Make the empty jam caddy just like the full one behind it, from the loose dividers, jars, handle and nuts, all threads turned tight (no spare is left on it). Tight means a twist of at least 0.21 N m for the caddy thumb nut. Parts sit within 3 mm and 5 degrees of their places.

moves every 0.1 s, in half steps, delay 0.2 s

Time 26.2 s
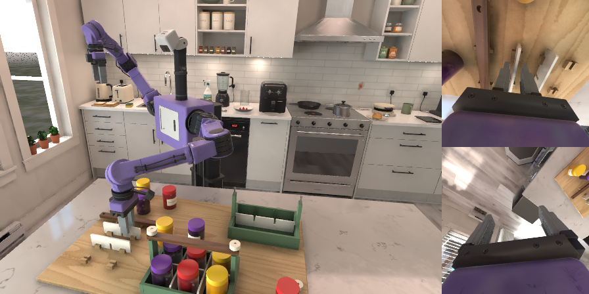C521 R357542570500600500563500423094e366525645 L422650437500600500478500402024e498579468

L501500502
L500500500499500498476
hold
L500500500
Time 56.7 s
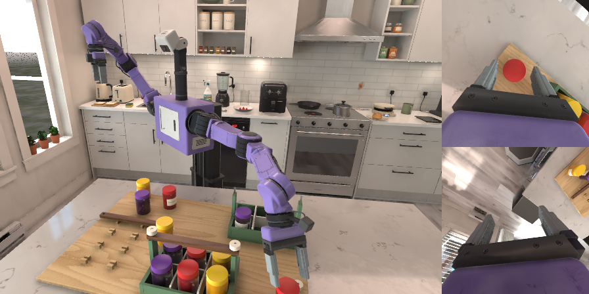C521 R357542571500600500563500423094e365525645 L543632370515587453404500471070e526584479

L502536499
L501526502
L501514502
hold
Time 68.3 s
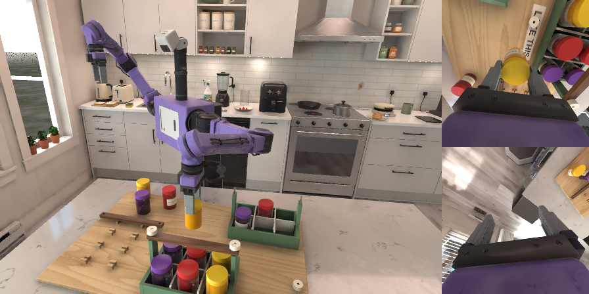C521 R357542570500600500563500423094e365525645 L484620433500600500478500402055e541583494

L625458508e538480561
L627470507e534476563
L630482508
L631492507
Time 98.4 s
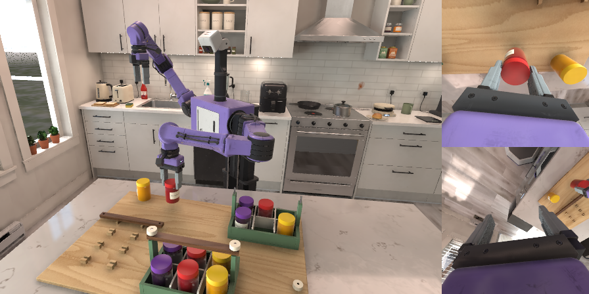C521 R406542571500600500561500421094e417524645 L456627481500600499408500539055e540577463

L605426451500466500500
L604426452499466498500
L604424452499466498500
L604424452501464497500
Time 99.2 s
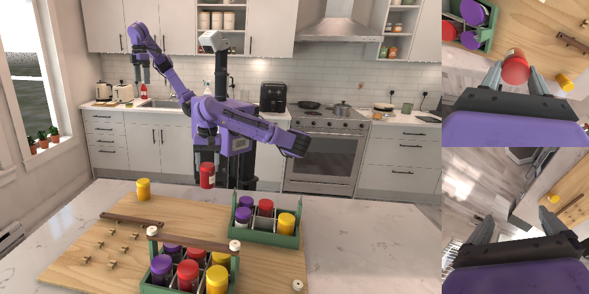C521 R406542571500600500561500421094e417524645 L493601464500600500400500498055e571579473

L541478479499486498500
L540478481502486499500
L557482471500480500500
L587488459500470500500
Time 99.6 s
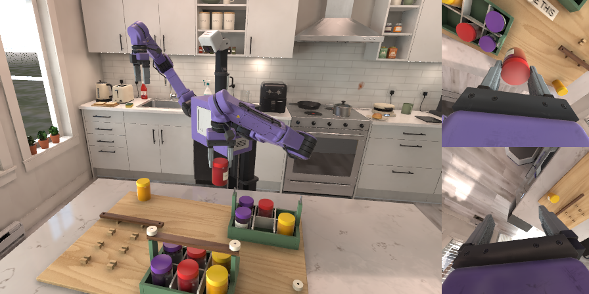C521 R406542571500600500561500421094e417524645 L502596459500600500401500487055e574581475

L611502448499464498500e571490563
L619520445499462498500e573492571
L611546448500464500500e566504570
L601568451500466500500e557516566
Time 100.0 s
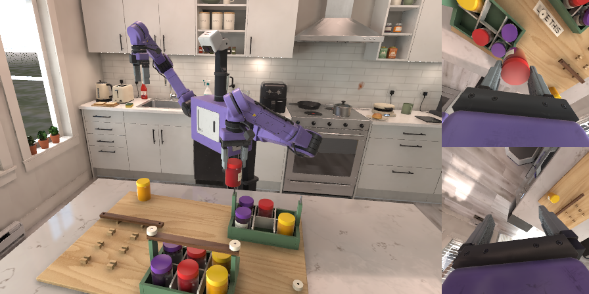C521 R406542571500600500561500421094e417524645 L517595452500600500405500470055e585580485

Re500500500 L586586457500470500500e546528559
L571596466499476498500
L547594477500484500500
L525582490
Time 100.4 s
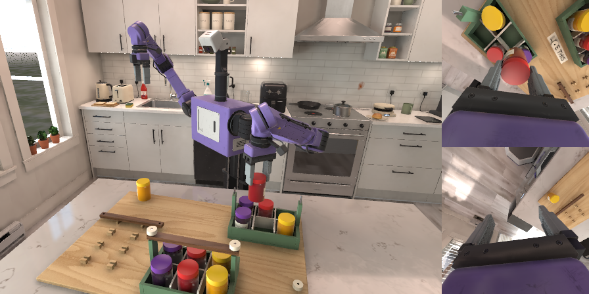C521 R406542571500600500561500421094e417524645 L535608443500600500413500451055e594584496

L508560498
L499540503
L497522502
hold
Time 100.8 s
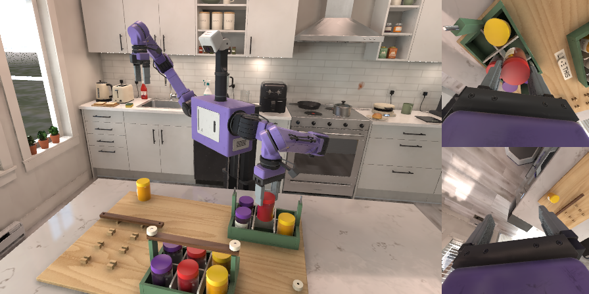C521 R406542571500600500561500421094e417524645 L539622441500600500415500447055e596589499

hold
L500498500500498500500
hold
hold
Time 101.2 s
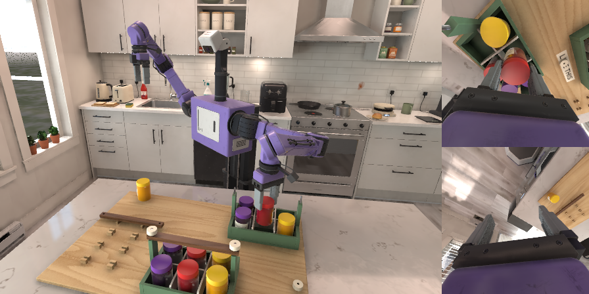C521 R406542571500600500561500421094e417524645 L539624441500600500415500447055e596590500

hold
L501518502
L501540502498500501500
L501560502
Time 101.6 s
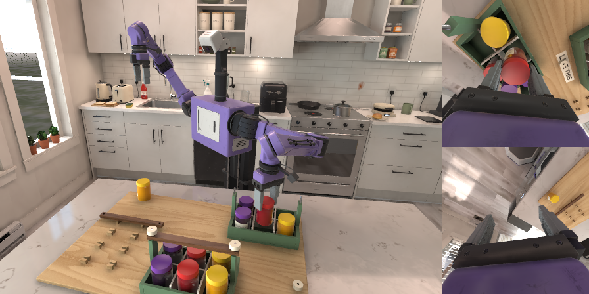C521 R406542571500600500561500421094e417524645 L539625441500600500416500446055e596590500

L501562502
L501552502
L499534503
L499516503
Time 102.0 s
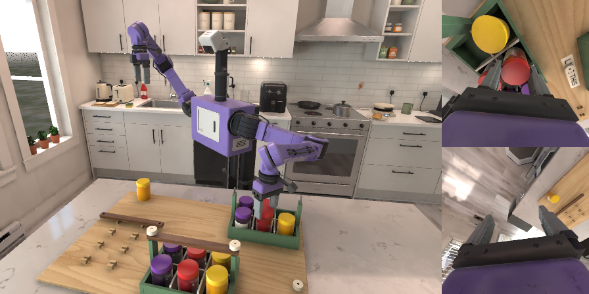C521 R406542571500600500561500421094e417524645 L539636441499600500416499446055e597593502

L498506501500500500510
L500500500500500500509
hold
hold
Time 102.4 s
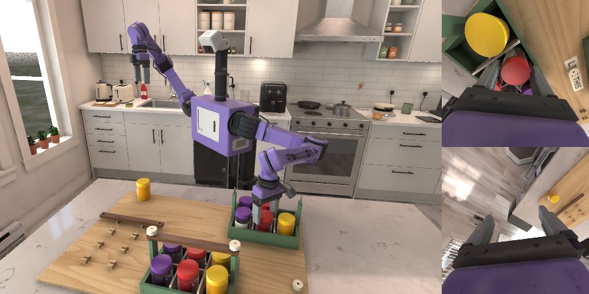C521 R406542571500600500561500421094e417524645 L539638441499600500416499446064e597594502

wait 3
L498478501
L497454502
L480430509
L461422520
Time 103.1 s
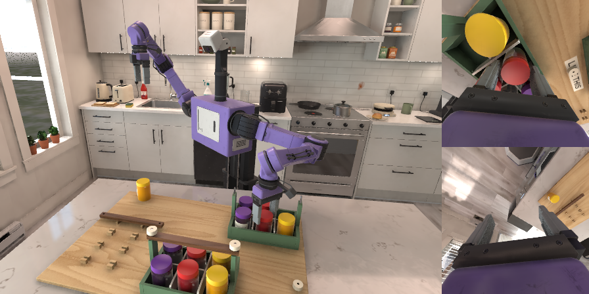C521 R406542571500600500561500421094e417524645 L539636441499600500416499446064e597593502

L434424534
L415432540500500500506
L403436547
L396440548
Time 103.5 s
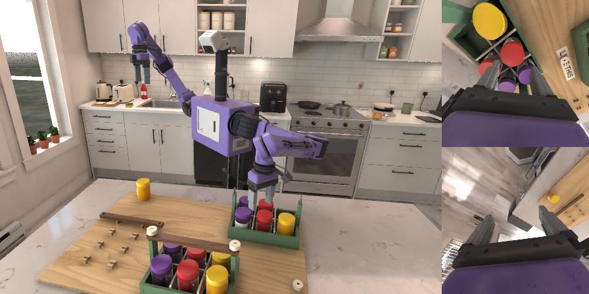C521 R406542571500600500561500421094e417524645 L531623445499600499416499446066e593590496

L394448552
L390460554
L389482555
L387502556
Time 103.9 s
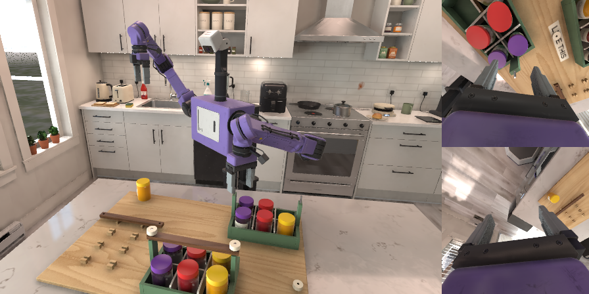C521 R406542571500600500561500421094e417524645 L513612454500600499416499446070e584586484

L386518554
L384524555
L384528555
L385528557e400474454
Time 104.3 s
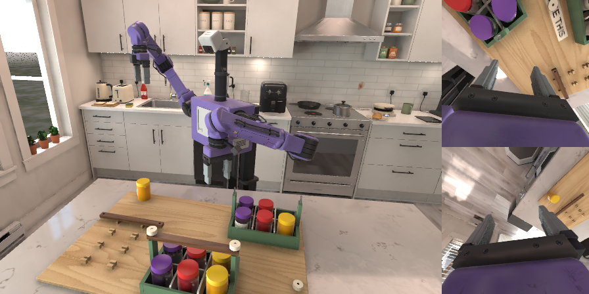C521 R406542571500600500561500421094e417524645 L493613464500600499416500446070e571581473

L385528557e395486459
L384528555e388490466
L384528555501500502500
L383528554
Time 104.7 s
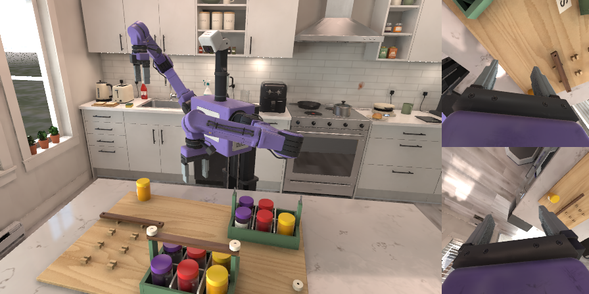C521 R406542571500600500561500421094e417524645 L472617474500600499416500446070e552577465

L384528555
L384528555
L384528555
L386528554
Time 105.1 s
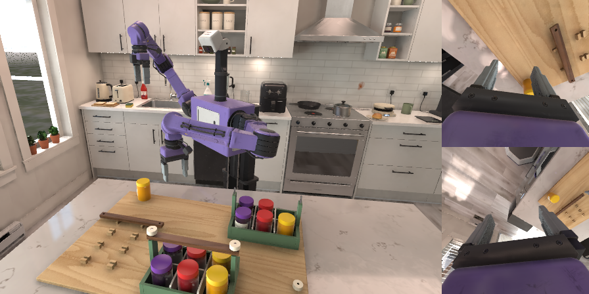C521 R406542571500600500561500421094e417524645 L452622483501600500416500446070e529576463

L388528553
L393526550
L410522540
L432516530
